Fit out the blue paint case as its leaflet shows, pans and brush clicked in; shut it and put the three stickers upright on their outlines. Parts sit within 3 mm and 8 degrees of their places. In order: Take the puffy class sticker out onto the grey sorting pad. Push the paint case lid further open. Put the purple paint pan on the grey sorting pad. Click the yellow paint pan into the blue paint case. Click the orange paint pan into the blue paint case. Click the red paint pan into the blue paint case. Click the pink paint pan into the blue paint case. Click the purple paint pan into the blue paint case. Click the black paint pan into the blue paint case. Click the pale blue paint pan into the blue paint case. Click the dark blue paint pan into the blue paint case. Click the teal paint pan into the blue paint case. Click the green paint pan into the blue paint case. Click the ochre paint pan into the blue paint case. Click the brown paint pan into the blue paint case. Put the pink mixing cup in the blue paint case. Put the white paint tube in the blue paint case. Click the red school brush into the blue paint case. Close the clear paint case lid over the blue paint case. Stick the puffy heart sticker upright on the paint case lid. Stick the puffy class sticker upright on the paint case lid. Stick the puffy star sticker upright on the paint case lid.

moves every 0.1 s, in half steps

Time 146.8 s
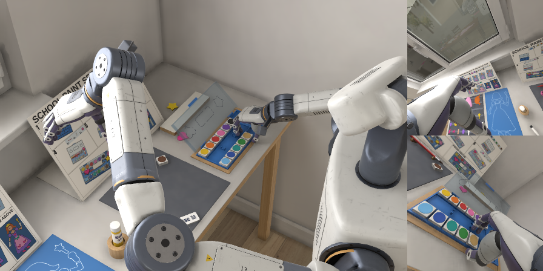C544 R527827586494599513418488556043t515517624i524575626m506575625r490541560l479539554e623750546 L433703456500600500598500480096t515512623i521394624m504394625r487393622l472396602e478688377

R500498502498500500500t500501500
R502490502493498497500r500500504l500500503
R508482498486494493500r500500502l501500502e493450526
R525484491483492489500r500500502e503454516
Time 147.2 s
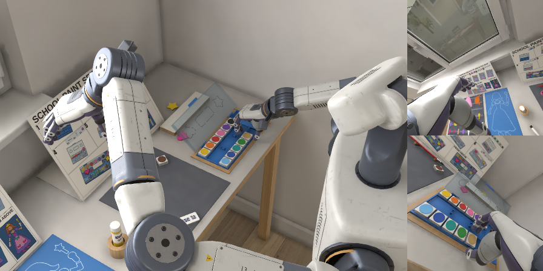C544 R528825586497600506416494554042t515519624i524575626m507575625r490540565l479539558e623744549 L433703456500600500598500480096t515512623i521394624m504394625r487393622l472396602e478689377

R536492486484494491500l500500502e515470501
R528506490490496494500l500500501e513490495
R511518495e503510495
R500522500e499520494
